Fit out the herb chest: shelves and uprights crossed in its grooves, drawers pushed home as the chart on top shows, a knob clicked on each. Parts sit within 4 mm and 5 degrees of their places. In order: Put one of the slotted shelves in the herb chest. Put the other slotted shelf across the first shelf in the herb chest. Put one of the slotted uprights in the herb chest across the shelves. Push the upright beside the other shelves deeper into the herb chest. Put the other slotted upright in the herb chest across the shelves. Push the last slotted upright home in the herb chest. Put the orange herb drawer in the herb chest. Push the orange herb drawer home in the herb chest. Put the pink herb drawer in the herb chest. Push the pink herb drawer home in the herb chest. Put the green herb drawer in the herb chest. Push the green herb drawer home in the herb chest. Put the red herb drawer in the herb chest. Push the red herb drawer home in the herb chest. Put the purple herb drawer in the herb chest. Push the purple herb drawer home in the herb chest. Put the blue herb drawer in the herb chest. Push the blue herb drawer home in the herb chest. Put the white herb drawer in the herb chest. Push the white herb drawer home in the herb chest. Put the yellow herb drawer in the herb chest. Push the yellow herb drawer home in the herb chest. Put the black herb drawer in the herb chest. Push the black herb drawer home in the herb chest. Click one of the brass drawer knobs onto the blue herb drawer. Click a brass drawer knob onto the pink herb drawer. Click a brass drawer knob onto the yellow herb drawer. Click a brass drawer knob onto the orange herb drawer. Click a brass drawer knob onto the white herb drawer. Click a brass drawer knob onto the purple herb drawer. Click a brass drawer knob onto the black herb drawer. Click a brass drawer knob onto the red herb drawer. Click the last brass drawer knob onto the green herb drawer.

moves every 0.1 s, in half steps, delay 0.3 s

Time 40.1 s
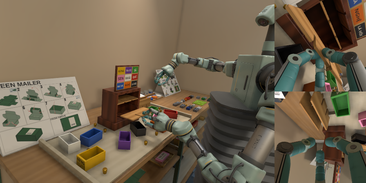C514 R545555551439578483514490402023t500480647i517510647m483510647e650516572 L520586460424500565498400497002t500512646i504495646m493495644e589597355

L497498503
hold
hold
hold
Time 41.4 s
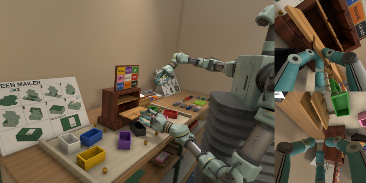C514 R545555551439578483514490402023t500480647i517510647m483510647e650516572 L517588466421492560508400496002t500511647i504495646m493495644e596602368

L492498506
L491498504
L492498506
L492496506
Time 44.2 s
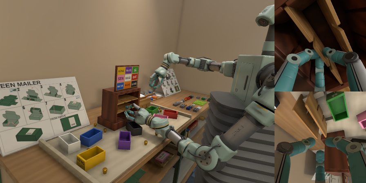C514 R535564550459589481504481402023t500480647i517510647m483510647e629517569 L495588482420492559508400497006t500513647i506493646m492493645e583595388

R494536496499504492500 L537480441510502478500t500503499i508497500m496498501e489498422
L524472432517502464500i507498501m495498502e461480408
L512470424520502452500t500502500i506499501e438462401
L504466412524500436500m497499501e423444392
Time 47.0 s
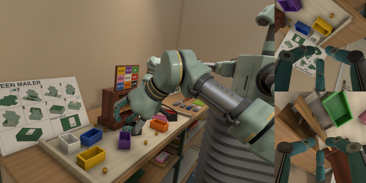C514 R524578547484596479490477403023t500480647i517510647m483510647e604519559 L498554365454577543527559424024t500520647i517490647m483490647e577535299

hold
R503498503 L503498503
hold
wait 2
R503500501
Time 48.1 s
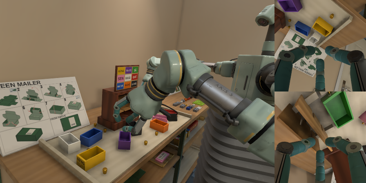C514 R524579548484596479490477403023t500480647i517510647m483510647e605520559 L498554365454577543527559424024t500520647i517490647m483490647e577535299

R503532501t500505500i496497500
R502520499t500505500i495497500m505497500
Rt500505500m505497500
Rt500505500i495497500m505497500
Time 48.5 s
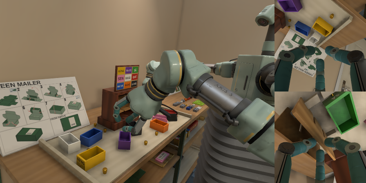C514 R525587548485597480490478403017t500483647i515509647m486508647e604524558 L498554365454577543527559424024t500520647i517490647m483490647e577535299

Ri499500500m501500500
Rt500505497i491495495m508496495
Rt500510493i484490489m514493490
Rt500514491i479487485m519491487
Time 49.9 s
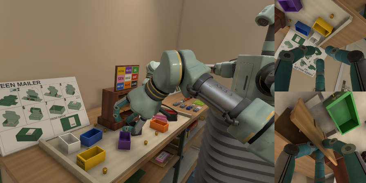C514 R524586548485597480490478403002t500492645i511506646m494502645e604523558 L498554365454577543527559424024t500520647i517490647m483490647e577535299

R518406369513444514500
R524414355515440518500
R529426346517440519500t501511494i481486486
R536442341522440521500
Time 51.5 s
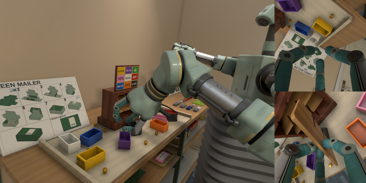C514 R529564465441574533569567473001t500492645i511506647m494502645e567497511 L498554365454577543527559424024t500520647i517490647m483490647e577535300

R455540492547500521500e495602436
R466522507525502511500e499574492
R481510511
hold
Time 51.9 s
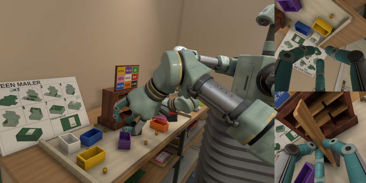C514 R519575456426533558551584518001t500492645i510507646m494501645e560507473 L498555364454577543527559424024t500520647i517490647m483490647e577535300

hold
hold
R504498500500500500500
R503498503502500499500
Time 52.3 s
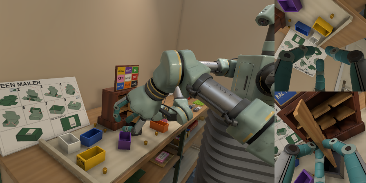C514 R514578457425523562547584527001t500492645i510507646m494501645e560516471 L498554365454577543527559424024t500520647i517490647m483490647e577535300

R502500504504498498500
R498502505505498498500
R496502506505498498500
R495502509
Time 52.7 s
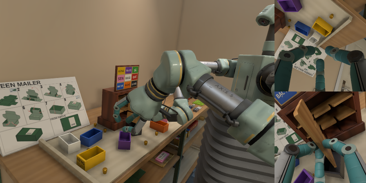C514 R514578457425523562548584527001t500492645i510507646m494501645e560516471 L498554365454577543527559424024t500520647i517490647m483490647e577535300

R493502510502498499500
R492502510
R492500510
R491500509500500500500
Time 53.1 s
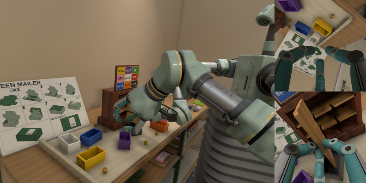C514 R513579458424522562549582530001t500492645i510507646m494501645e560517472 L498554365454577543527559424024t500520647i517490647m483490647e577535300

R493500508
R493500510
R492500510
R492498510
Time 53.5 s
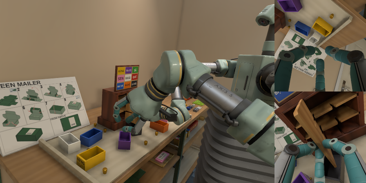C514 R510580459424522561549582531001t500492645i510507646m494501645e560519475 L498554365454577543527559424024t500520647i517490647m483490647e577535300

R492498510
R493496510
hold
R500496504
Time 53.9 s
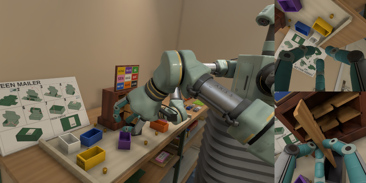C514 R508580461424522562549582531001t500492645i510507646m494501645e560520477 L498554365454577543527559424024t500520647i517490647m483490647e577535300

hold
hold
hold
R487498515
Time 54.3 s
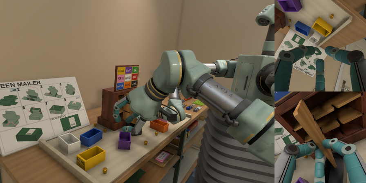C514 R507580462424522562549582531001t500492645i510507646m494501645e560521478 L498554365454577543527559424024t500520647i517490647m483490647e577535300

R469498527500500500500e501520532
R452498539e504534553
R447498544e505534550
R447496544
R454496538t500509495i486491491m512495492
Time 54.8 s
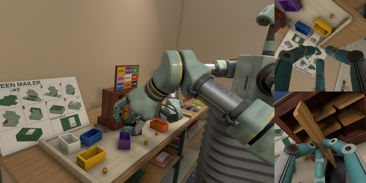C514 R504580464424522562549582531001t500492645i510507646m494501645e560522480 L498554365454577543527559424024t500520647i517490647m483490647e577535300

R472496526t500503499i495497498m504498498
R488496512t500499500i501500500m499500500
Rt500498500i502501500m498501500
Rt500497499i502501499m498502499
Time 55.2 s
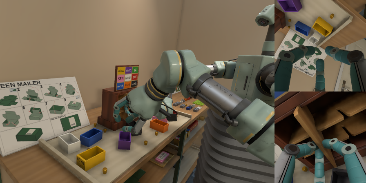C514 R494580471425522562549582531002t500492645i511507647m494501645e561526488 L498554365454577543527559424024t500520647i517490647m483490647e577535300

Rt500496500i503502500m497502500
Rt500497500i502501500m497502500
Rt500498500m496503501
R506498499t500498500m496503501
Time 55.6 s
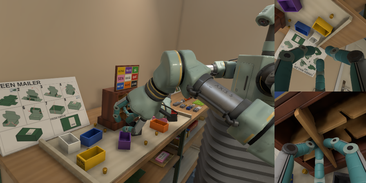C514 R493580472424522562549582531008t500489645i513508647m492503644e561526488 L498554365454577543527559424024t500520647i517490647m483490647e577535299

R521498488t500497501m497503502
R537498479i500499500m498503501
R543498478502500505500
R539498489504498514500
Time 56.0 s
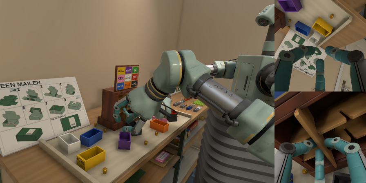C514 R493580472424522562549582531014t500485645i515509647m487506645e561526488 L498554365454577543527559424024t500520647i517490647m483490647e577535300

R531500501505496522500
R520502511507494525500
R505502520506494519500
R488498523m499500500
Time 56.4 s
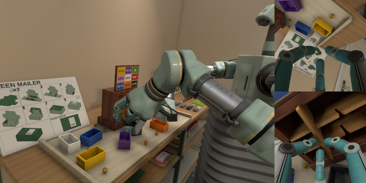C514 R500580469423518561545583532017t500484646i515508647m486508646e561527487 L498554365454577543527559424024t500520647i517490647m483490647e577535300

R478498525e501504506
R475496522501500502500e503508512
R481498517e504510514
hold
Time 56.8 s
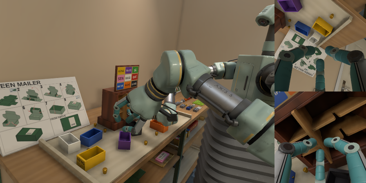C514 R499581471420508559536586536017t500483646i515508647m486508646e562531489 L498554365454577543527559424024t500520647i517490647m483490647e577535300

hold
hold
Rt500499501
hold
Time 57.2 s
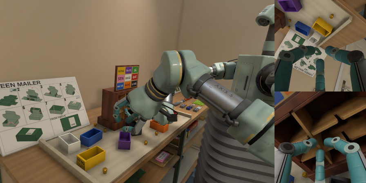C514 R496581474420508559535586537017t500484646i515508647m485508646e562532491 L498554365454577543527559424024t500520647i517490647m483490647e577535300

R514496496497500499500t500498501
R533496485497498497500
R552494485487490491500t500495501i502502500m498502501
R564490500472480482500t500497500
R567486527455468472500
R570486547441458461500m499501500e546416679
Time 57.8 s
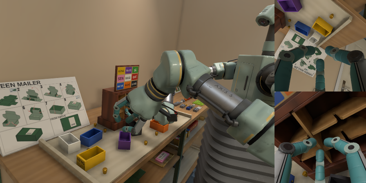C514 R498581473420509559536586536018t500483647i515508647m485508646e562532492 L498554365454577543527559424024t500520647i517490647m483490647e577535300

R570486558435454457500e584442714
R567484562434454455500e622472726
R565482561435458457500e648490710 Le495506504
R562482569435462457500e668498687
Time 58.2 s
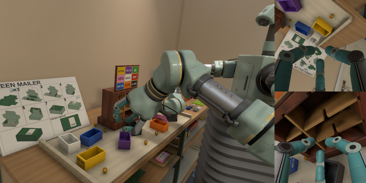C514 R508580475415532541544587523023t500480647i517510647m483510647e565523509 L498554365454577543527559424024t500520647i517490647m483490647e577535300

R563484577433466454500e677502657
R553478584438476456500e660488621
R542478584448486458500e619470578
R530480581457494463500
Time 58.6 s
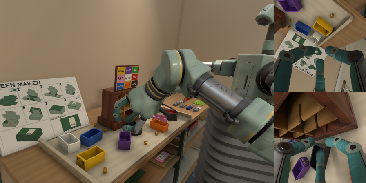C514 R519580485423563502563577503024t500480647i517510647m483510647e587519546 L498554365454577543527559424024t500520647i517490647m483490647e577535300

R524484581463500462500
R512484595468508459500
R505484608473514455500e522498510
R496484622480522450500e503508501
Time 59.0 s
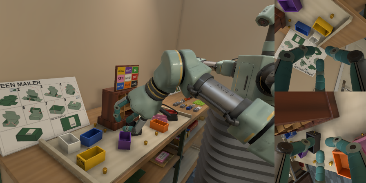C514 R528578498442577472581557489024t500480647i517510647m483510647e611515562 L498554365454577543527559424024t500520647i517490647m483490647e577535300

R483486633488530449500
R468484642497538451500
R453486644505544454500
R450488637512544459500
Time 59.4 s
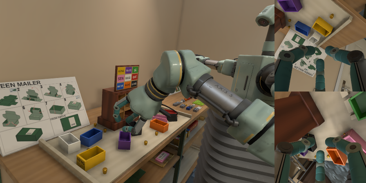C514 R529576516460584463591532474024t500480647i517510647m483510647e617513565 L498554365454577543527559424024t500520647i517490647m483490647e577535300

R452492618516540467500
R463502589513532476500
R477520556511520486500
R491530528506510493500
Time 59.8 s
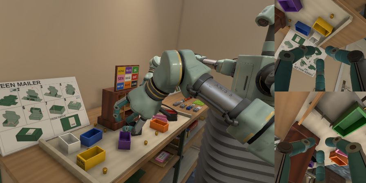C514 R523574540477593470588506453024t500480647i517510647m483510647e607510560 L498554365454577543527559424024t500520647i517490647m483490647e577535300

R499522512
R502510504502502499500
hold
R502498499
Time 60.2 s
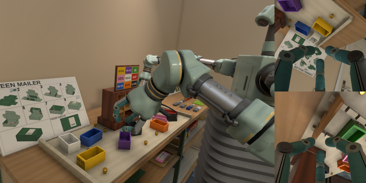C514 R518577553484596478581500441024t500480647i517510647m483510647e597511554 L498554365454577543527559424024t500520647i517490647m483490647e577535299

hold
hold
R502516499e490506492
R504534498
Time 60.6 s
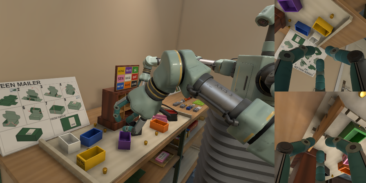C514 R518578553485597479580500441024t500480647i517510647m483510647e596512553 L498554365454577543527559424024t500520647i517490647m483490647e577535300

R504546498
R504546500t500505500i496497500m504497500
R502538499t500506500i495497500m505497500
R503532501t500506500i495497500m505497500
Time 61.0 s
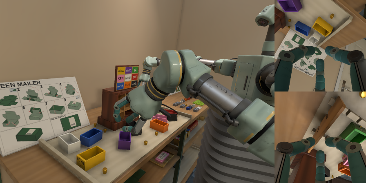C514 R517581553485597479580500440024t500480647i517510647m483510647e596512553 L498554365454577543527559424024t500520647i517490647m483490647e577535300

R503520501t500506500i495497500m505497500
Rt500506500i495497500m505497500
Rt500501499i495497499m505497499
Ri494496499m500499499
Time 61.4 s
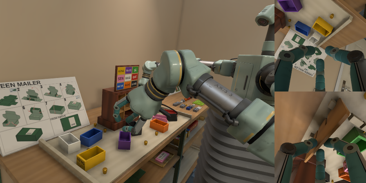C514 R517588553485597479580500441014t500485647i513508647m487508647e595517552 L498554365454577543527559424024t500520647i517490647m483490647e577535299

Rt500500499i494495499
Rt500505498i497497498m504497498
Rt500511496i490493493m512493494
Rt500516492i484490487m518489489
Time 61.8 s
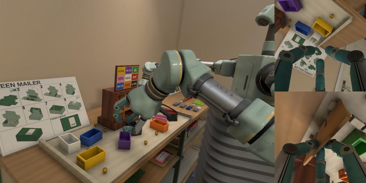C514 R517590553485597479580500441007t500486647i508506647m491506647e595517552 L498554365454577543527559424024t500520647i517490647m483490647e577535299

Rt500517491i483488486m518489487
Rm517489488
R504486498i484489488
R504466498
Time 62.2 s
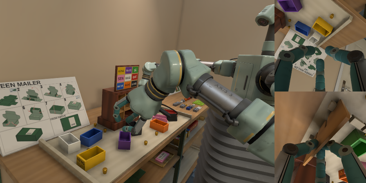C514 R517590553485597479580500441002t500488647i505505646m494505646e595518552 L498554365454577543527559424024t500520647i517490647m483490647e577535299

R510448502
R520438506
R531430501501494502500e531456519
R540418486502486504500
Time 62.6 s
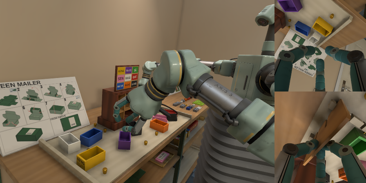C514 R517587553485597479580500441001t500488647i505505646m494505645e595517552 L498554365454577543527559424024t500520647i517490647m483490647e577535299

R541408455505472506500
R540400418509458509500
R537400387510446513500
R537406369514442516500
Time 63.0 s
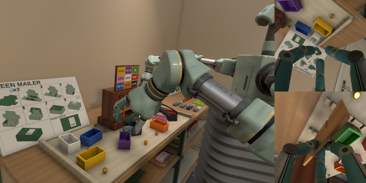C514 R522575552484597479583502444001t500488647i505505646m494505645e601509556 L498554365454577543527559424024t500520647i517490647m483490647e577535299

R542418360517440519500e515454500
R548432353521440521500e506454493
R551446350526438523500e497458488
R553462346532438527500e478458475
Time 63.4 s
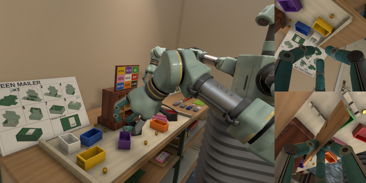C514 R528559534482597481595512472001t500488647i505505646m494505645e608501559 L498554365454577543527559424024t500520647i517490647m483490647e577535300

R549478346543440531500
R543496349552440538500
R530516357565444541500
R516532370573448546500
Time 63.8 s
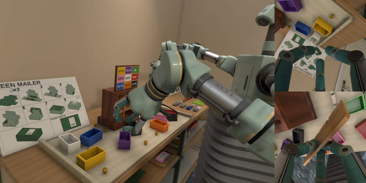C514 R536550508473596490595528511001t500488647i505505646m494505645e608493558 L498554365454577543527559424024t500520647i517490647m483490647e577535300

R498546389581458547500
R484556411586466549500e347498288
R468564429588474550500e355552276
R456570441593482550500e373600272
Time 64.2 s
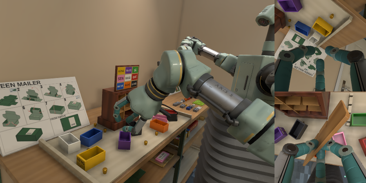C514 R539553485450586515577535553001t500488647i505505646m494505645e593484544 L498554365454577543527559424024t500520647i517490647m483490647e577535300

R450574452588488548500e406618279
R451582465577492540500e440618305
R459582481557496529500e469610358
R471576498532498516500
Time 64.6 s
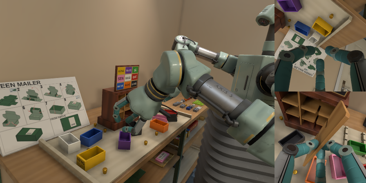C514 R533564474427552544560518578001t500488647i505505646m494505645e568488508 L498554365454577543527559424024t500520647i517490647m483490647e577535300

R484558507514500507500
R493534510503500503500
hold
hold
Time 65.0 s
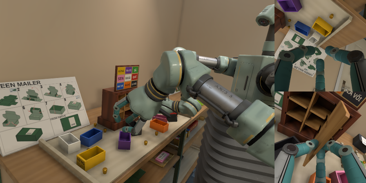C514 R525577471419523554555502583001t500488647i505505646m494505645e560506480 L498555364454577543527559424024t500520647i517490647m483490647e577535300

hold
hold
R502496504
R497496508
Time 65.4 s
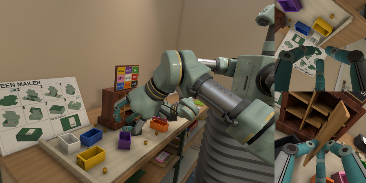C514 R524580472419522554555501583001t500488647i505505646m494505645e560511480 L498554365454577543527559424024t500520647i517490647m483490647e577535300

R493494510502500499500
R493494510
R493496510
R493496510
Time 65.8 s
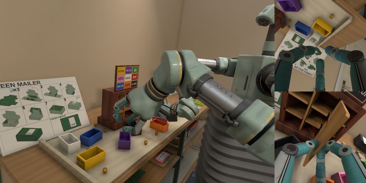C514 R524580472419523554556501583001t500488647i505505646m494505645e560511481 L498554365454577543527559424024t500520647i517490647m483490647e577535300

R493498510
R493498508
R493500508
R493500510
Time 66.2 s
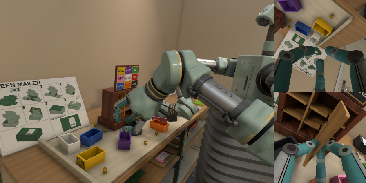C514 R522580474419522554556500583001t500488647i505505646m494505645e560511484 L498554365454577543527559424024t500520647i517490647m483490647e577535300

R493500510
R493498510
R493498508
R493496508
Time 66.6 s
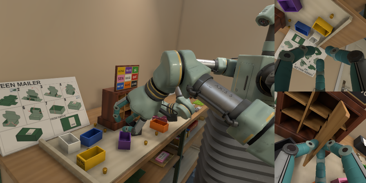C514 R520580475419522554556500583001t500488647i505505646m494505645e560512486 L498554365454577543527559424024t500520647i517490647m483490647e577535300

R496498506
Re500510515
hold
R503496501
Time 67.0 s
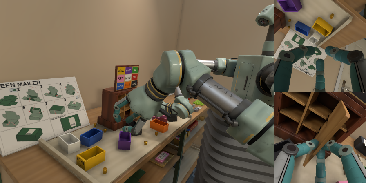C514 R518580476419522554555500583001t500488647i505505646m494505645e560513489 L498554365454577543527559424024t500520647i517490647m483490647e577535300

R503496501500500500500
hold
hold
R487496515
R469496527499500498500
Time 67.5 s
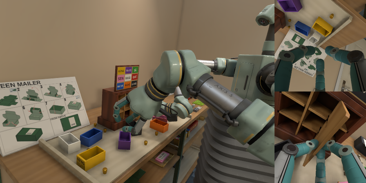C514 R518580476419523554555500583001t500488647i505505646m494505645e560514490 L498554365454577543527559424024t500520647i517490647m483490647e577535300

R455498540e512528571
R449498543499498498500e517534580
R449496543e519538575
R454496538497498499500t500512494i487491491m513492492e517532558
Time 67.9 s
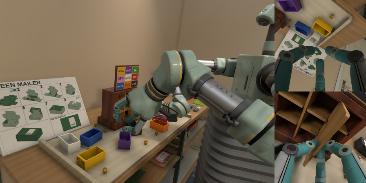C514 R514580479419523554556500583001t500488647i505505646m494505645e561515493 L498554365454577543527559424024t500520647i517490647m483490647e577535300

R470496527t500504498i496497497m504497497e511520534
Rt500499500i501500500m499500500
Rt500498500i502501500m498501500
Rt500497500i502501500m497501500
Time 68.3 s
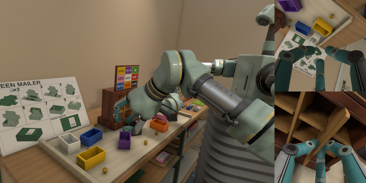C514 R506580486419524554555500583002t500488647i505505646m494505645e564520506 L498554365454577543527559424024t500520647i517490647m483490647e577535300

Rt500497500i503502500m497502500
Rt500496499i507503500m495502500
Rt500499499m495502500
Ri505501500m496501501
